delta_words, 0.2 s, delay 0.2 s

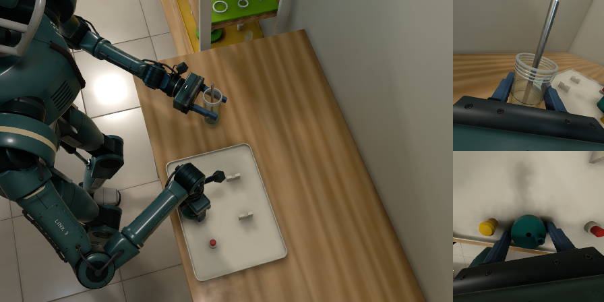R -38 1383 485, 0 100 0, 65 0 -76, 71. L 32 1315 769, 90 9 -43, -43 0 -90, 53. Base. Camera 1404, 4 90 43, 100 -4 0

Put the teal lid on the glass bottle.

R right 1 up 1 tipaway 0 close 40 L down 1 tipaway 0 close 10 B500500500
